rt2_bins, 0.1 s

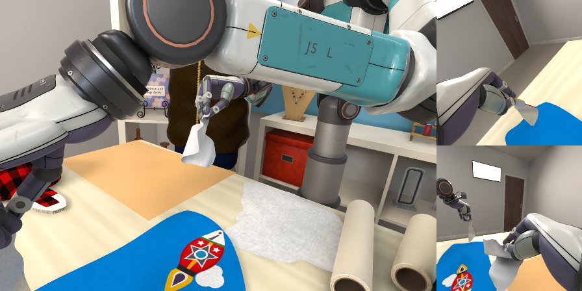R 418 174 1001, 31 69 -66, 90 1 43, 0, tips 14 46 122, 21 52 120, 3 50 124, -13 48 120, -28 50 106. L 630 522 979, 22 -8 -97, -91 -39 -17, 0, tips 15 -46 122, 22 -55 121, 5 -42 120, -12 -48 120, -27 -50 106. Camera 481 741 1122, -15 -93 -32, -99 14 6

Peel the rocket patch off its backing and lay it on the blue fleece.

0 128 128 128 128 128 128 255 128 128 128 128 128 128 128 128 128 128 128 128 128 128 128 118 124 117 132 118 128 255 128 128 128 128 128 128 128 128 128 128 128 128 128 128 128
